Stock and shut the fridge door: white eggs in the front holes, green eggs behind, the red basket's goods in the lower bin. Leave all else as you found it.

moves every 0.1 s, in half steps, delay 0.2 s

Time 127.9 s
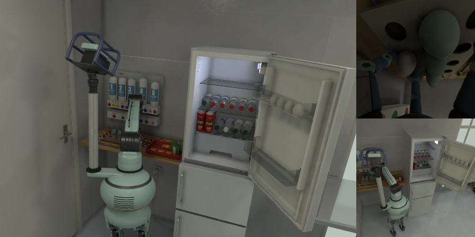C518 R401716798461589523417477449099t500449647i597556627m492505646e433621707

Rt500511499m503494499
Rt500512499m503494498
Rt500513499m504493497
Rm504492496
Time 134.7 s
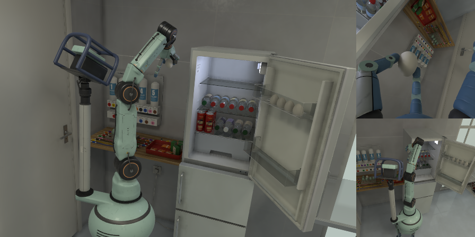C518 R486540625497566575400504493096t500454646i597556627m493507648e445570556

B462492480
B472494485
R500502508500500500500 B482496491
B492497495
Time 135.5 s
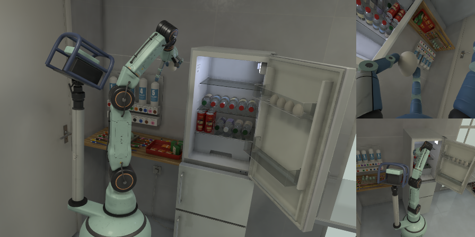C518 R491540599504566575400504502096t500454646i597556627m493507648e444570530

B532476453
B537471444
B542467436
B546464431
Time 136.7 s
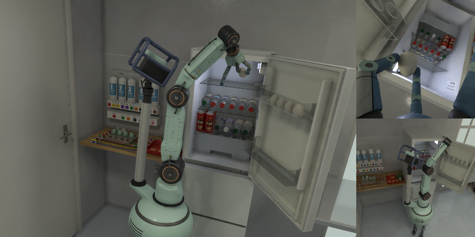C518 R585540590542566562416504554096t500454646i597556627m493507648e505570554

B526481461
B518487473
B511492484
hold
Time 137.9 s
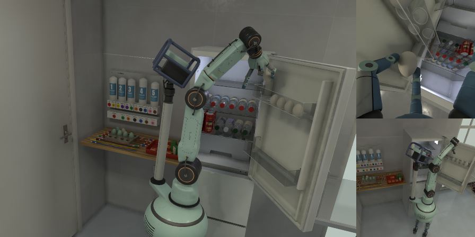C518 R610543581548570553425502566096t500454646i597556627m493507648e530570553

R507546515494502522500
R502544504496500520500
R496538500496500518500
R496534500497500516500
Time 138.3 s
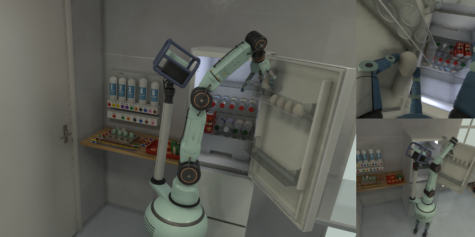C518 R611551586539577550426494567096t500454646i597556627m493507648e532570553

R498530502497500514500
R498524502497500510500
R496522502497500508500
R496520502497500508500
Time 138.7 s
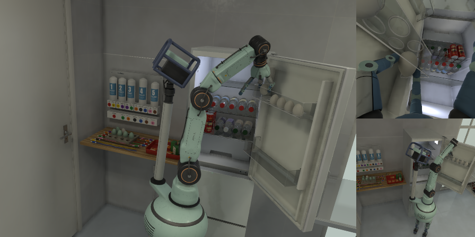C518 R611559586530582548427487567096t500454646i597556627m493507648e532570553

R496518500497500506500
R498516500497498506500
R498514502
R500514502500500504500
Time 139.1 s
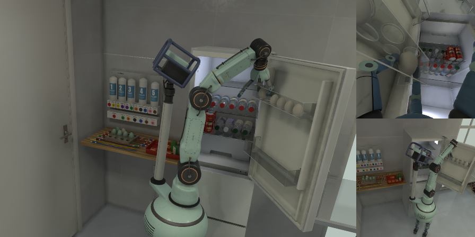C518 R610563586526585547428485567096t500454646i597556627m493507648e531570553

R498508500
hold
hold
Rt500491500m496502500
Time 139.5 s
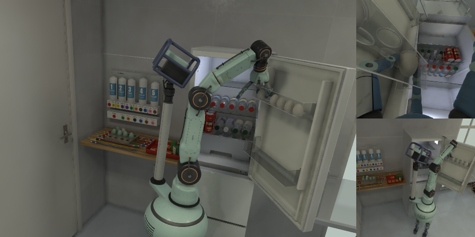C518 R609565586523585547428483567096t500455646i597556627m493508648e530570553

Rt500486500
Rt500486500
Rt500494500m496502500
Rt500502500m498500500
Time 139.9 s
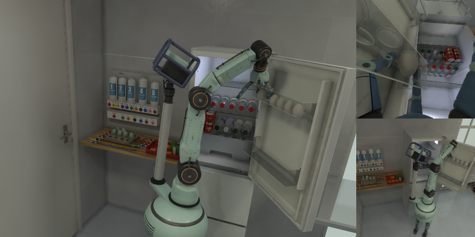C518 R609565586523585547428483567104t500445646i597556627m490509647e530570553

Rt500504500m499499499
Rm499498499
Rt500502500
Rm499499500
hold
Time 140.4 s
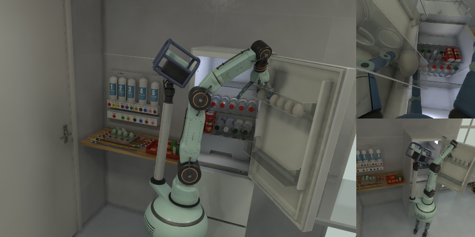C518 R609565586523585547428483567105t500445646i597556627m488509647e530570553

Rt500501500
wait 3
R500490502500500496500t500499500
R500476502501500492500
R500462500503500488500
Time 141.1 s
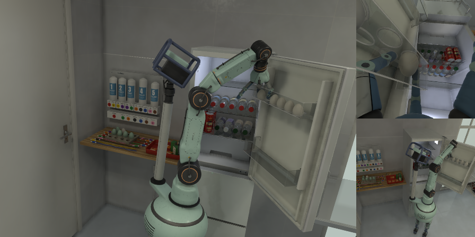C518 R609565586523585547428483567105t500447646i597556627m487508647e530570553

R504452496506500482500
R506440497506500474500
R502432496507500470500
R487430489509500471500
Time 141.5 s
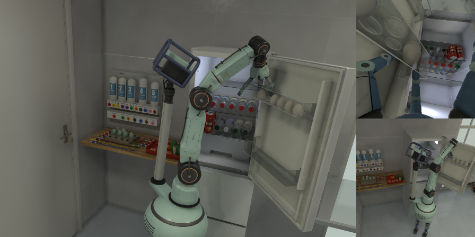C518 R610557586531582548426488567105t500446646i597556627m487508647e532570553

R472438477508500473500
R464452471506500478500
R466468473503500484500
R481486484
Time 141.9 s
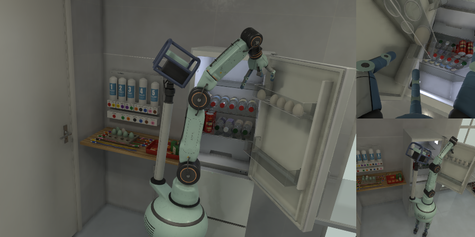C518 R608543583547571553425500566105t500446646i597556627m487508647e529570553

hold
hold
R502500500
hold
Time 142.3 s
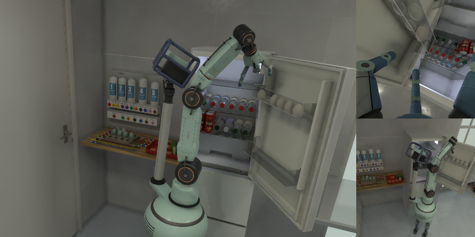C518 R603538580552566554425505566105t500446646i597556627m487508647e525570555

Rm506496500
hold
hold
hold
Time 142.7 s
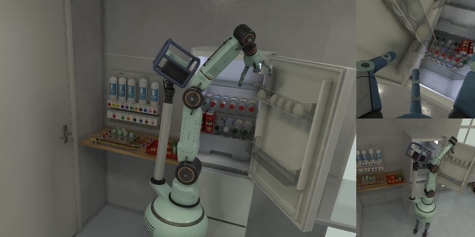C518 R604538580552566554425505566104t500446646i597556627m488508647e525570555

hold
hold
hold
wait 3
B498501503
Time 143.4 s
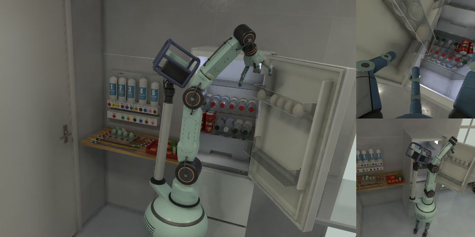C518 R604538580552567554425505566100t500446646i597556627m493504647e525570555

B495505512
B490510524
B485515537
B480519547
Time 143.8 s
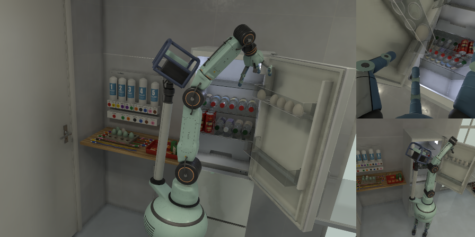C518 R603539581551567554424504565100t500446646i597556627m493504647e524570555

B476523557
B473526565
B470528572
B468529576
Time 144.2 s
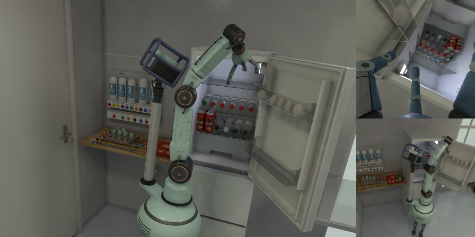C518 R584539595542567562415504553100t500446646i597556627m493504647e508570557

B467530578
B467529577
B469528574
B471527570
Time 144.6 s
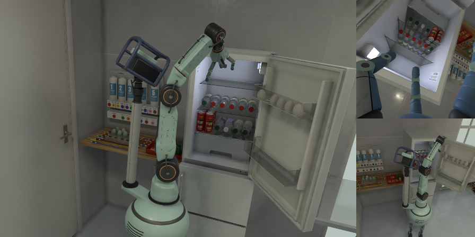C518 R557538609529567569406505535100t500446646i597556627m493504647e493570557

B474524562
B477521554
B483517543
B488513532
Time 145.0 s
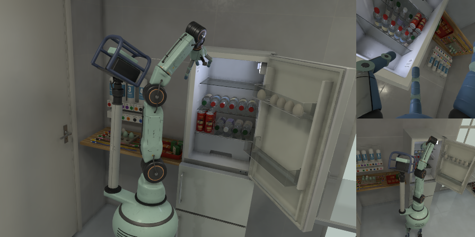C518 R527538617514567573401505514100t500446646i597556627m493504647e476570552

B492508519
B497503507
B503503503
B509506505
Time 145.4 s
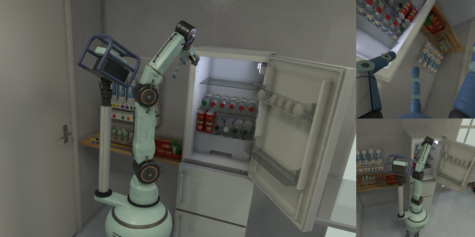C518 R512538618506567574400505504100t500446646i597556627m493504647e468570549

B514512510
R496502507500500500500 B519517515
B524522519
B529526522
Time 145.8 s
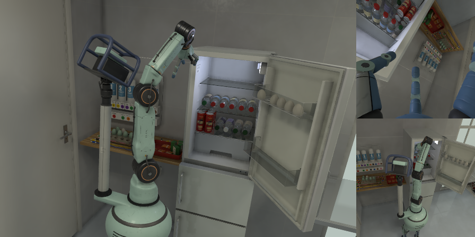C518 R510538622505566575400504502100t500446646i597556627m493504647e466570553

R498500504 B532530525
B536533528
B538535530
B540536531
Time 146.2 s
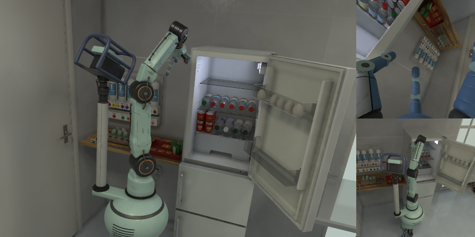C518 R499538639500566575400504496100t500446646i597556627m493504647e459570567

B542538532
B543539533
B542539533
B541538532
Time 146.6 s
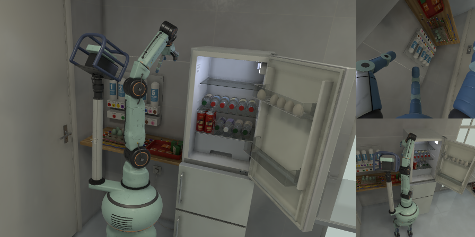C518 R481538663493566575401504487100t500446646i597556627m493504647e448570587

B540537531
B538535529
B536532527
B533529525
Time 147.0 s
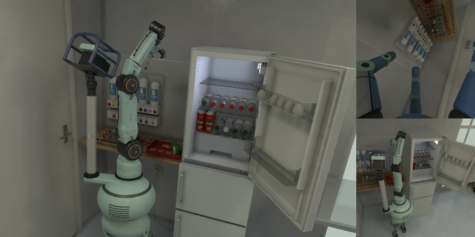C518 R460538686486566573403504477100t500446646i597556627m493504647e435570607

B528525522
B523521518
B519517515
B514512511
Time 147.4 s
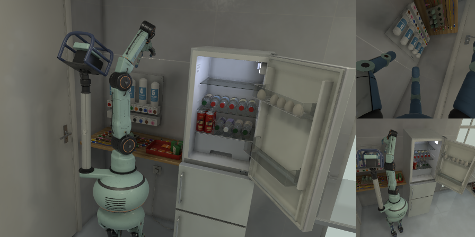C518 R441539703480566572405504470100t500446646i597556627m493504647e423570622

B509508506
hold
hold
hold
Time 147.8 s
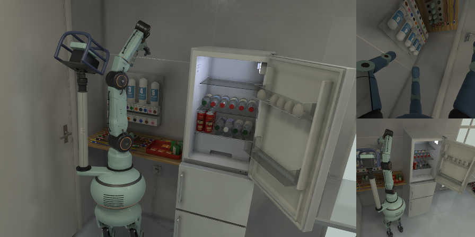C518 R433539710478566571406504467100t500446646i597556627m493504647e417570628

hold
hold
hold
hold
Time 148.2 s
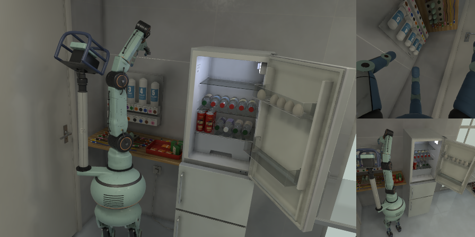C518 R434538709478566572406504467100t500446646i597556627m493504647e417570628

hold
R504514524497498503500
R508530553494498507500
R513544579492496508500
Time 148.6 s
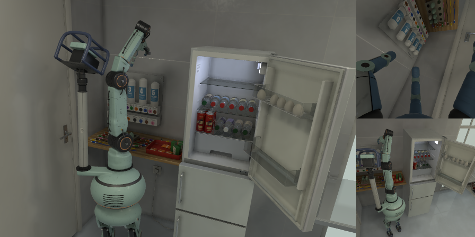C518 R433538709478566571406504467100t500446646i597556627m493504647e417570628

R515552589492496508500
R510558592491496510500
R504560590491496508500
R497564589490496507500
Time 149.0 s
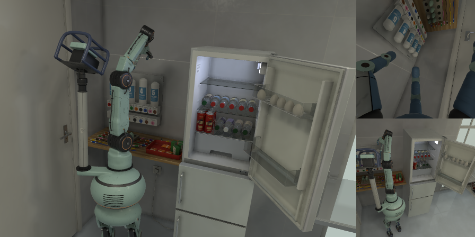C518 R435547724472569567407498464100t500446646i597556627m493504647e423570634

R492566586492498506500
R484568583492498506500
R481570581491496504500
R477572578490496502500
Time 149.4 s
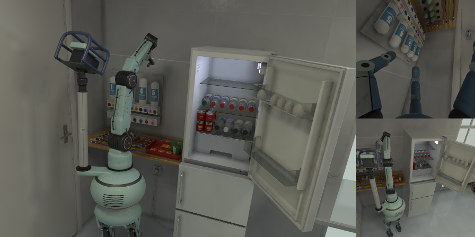C518 R434563745466572560408489462100t500446646i597556627m493504647e429572647

R475574577490498502500
R472576571491498500500
R470578566491498500500
R466580563491498500500
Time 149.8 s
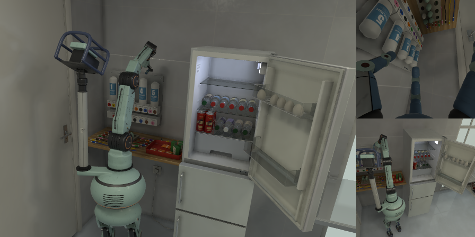C518 R429579762463576553409484461100t500446646i597556627m493504647e430576658

R466582561490498498500
R462584558492498497500
R461586556492498497500
R461586550491498495500
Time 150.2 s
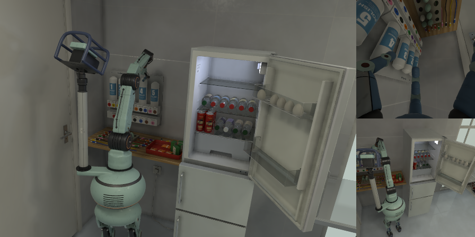C518 R422594774463580548410482460100t500446646i597556627m493504647e430579666

R462590547491498495500
R461590545491498495500
R462592543493498494500
R462592538493498494500
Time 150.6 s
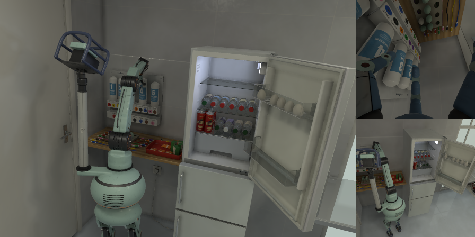C518 R414614785465584542410483460100t500446646i597556627m493504647e427584675

R462596534493498494500
R463600531492498492500
R464598527492498492500
R463598525494498492500
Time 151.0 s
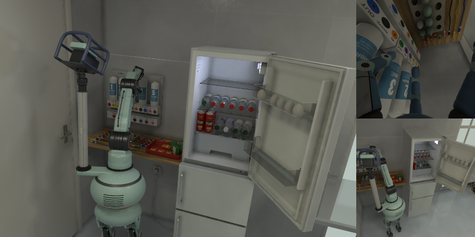C518 R406634793468588536410484459100t500446646i597556627m493504647e424590685

R466598522494498492500
R464602518494496492500
R465602515494496492500
R468602512496496491500
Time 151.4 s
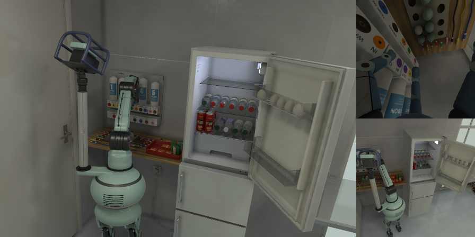C518 R398656799473591531410487459100t500446646i597556627m493504647e420597693

R469604509496496491500
R470598507496496491500
R473594503496498491500
R477576501497498493500
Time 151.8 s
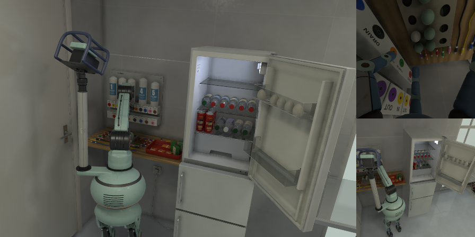C518 R391678801479594526410492456100t500446646i597556627m493504647e415606700

R483554501498498495500
R492528501
R498510501
hold
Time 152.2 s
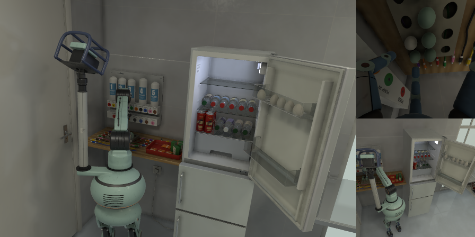C518 R386695802483596523411496455100t500446646i597556627m493504647e411613705

hold
R502520504498500501500
R501544506
R501554508
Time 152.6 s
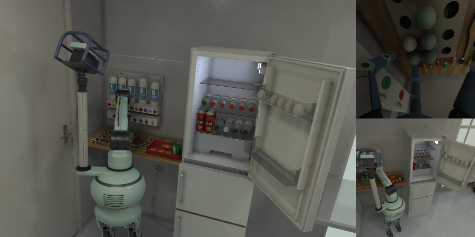C518 R386697802484596523411496455100t500446646i597556627m493504647e411614705

R501550506500498500500
R501546502
R500542500
R500534500
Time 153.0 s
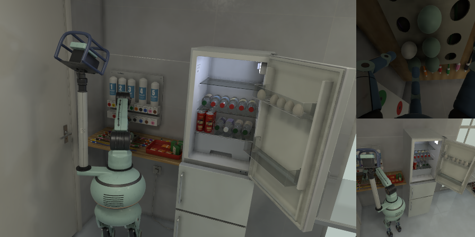C518 R386707803483596522411495454100t500446646i597556627m493504647e410619708

R502530499
R503522501
R503516503
hold
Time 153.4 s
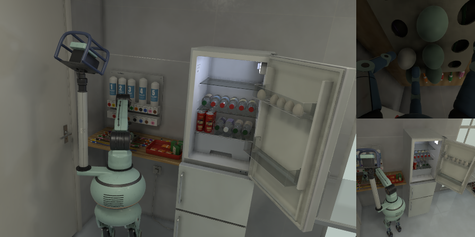C518 R386715803483596522411495454100t500446646i597556627m493504647e410622710

hold
Rm501498499
hold
Rt500509500m499499499
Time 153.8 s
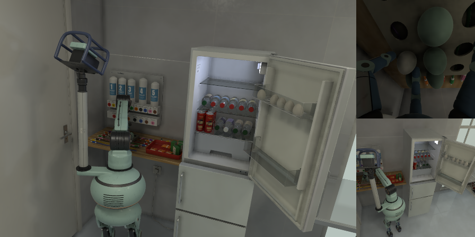C518 R386717803483596522411495454101t500446646i597556627m493505647e410624710

Rm501498500
Rm501497500
Rt500508500
Rt500512499m502496499
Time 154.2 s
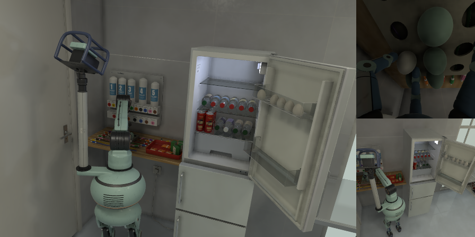C518 R386717803483596522411495454097t500451646i597556627m492505646e410624710

R500502500t500513499m502495499
Rt500513498m503494497
Rm503492496
Rt500512498
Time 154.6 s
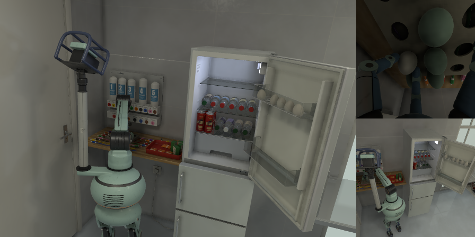C518 R387716804483596522411495454096t500454647i597556627m493506648e410623710

hold
hold
R497488499
R497472499
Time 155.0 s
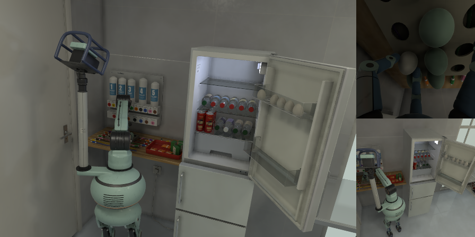C518 R387716804484596522411495454095t500455647i597556627m493506647e410624710

R500454500
R502438499
R502420499
R501406497
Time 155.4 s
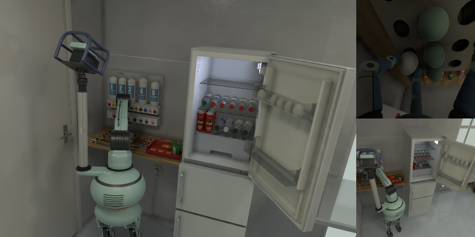C518 R386711803483596522411495454095t500456647i597556627m493507647e410621709

R503398488502500499500
R507398475504500498500
R511400460505500498500
R515404450506500499500
